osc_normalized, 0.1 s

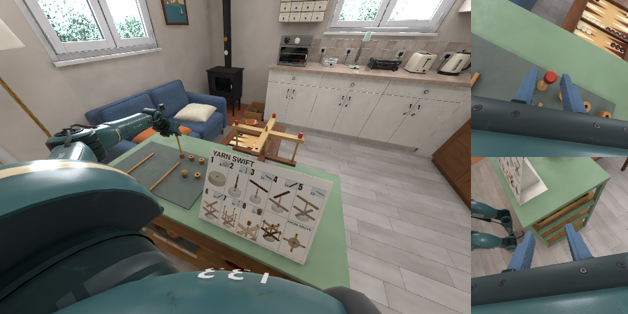R 500 -405 346, 12 73 -68, 99 -16 0, 48. L 523 715 179, 58 29 -76, 43 -90 -2, 36. Base. Head 34 40. Camera 100 47 621, 64 43 -64, 56 -83 0

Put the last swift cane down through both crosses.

[0.000, 0.000, 0.000, 0.000, 0.000, 0.000, 0.14, 0.000, 0.000, 0.000, 0.000, 0.000, 0.000, 1.00, 0.000, 0.000, 0.000, 0.000, 0.000]
